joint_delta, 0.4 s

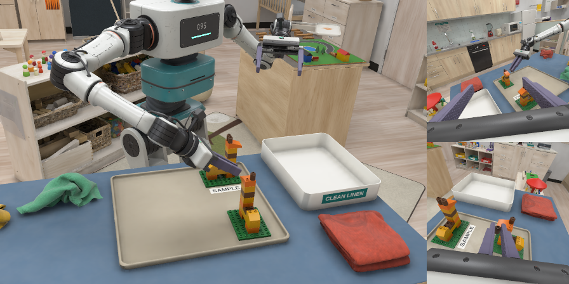R joints 83 72 -103 90 -34 43 -81, 524 -273 167, 35 73 -59, 90 -44 0, 15. L joints 16 47 -2 140 -100 62 -8, 417 96 349, 49 -80 -34, -85 -52 -1, 128. Torso joints 381. Base. Camera 1082 -1072 783, -55 69 -48, 77 64 4

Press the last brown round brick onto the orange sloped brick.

R553490487528426416663485 L500500500500500500500500 B500500500
